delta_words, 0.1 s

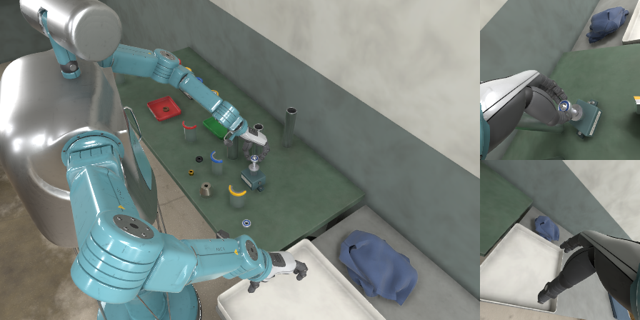R 100 840 423, 0 100 0, 94 0 35, 96, tips 15 -12 123, 21 106 124, 4 106 125. L 75 987 977, 0 100 0, -99 0 -12, 24, tips 15 -25 125, 24 -63 126, 7 -66 125. Base. Camera 1974, 1 72 70, 100 -2 0

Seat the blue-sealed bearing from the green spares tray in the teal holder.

R right 0 L up 2 tipaway 0 open 2t500501500i500498500m500499500 B500500500
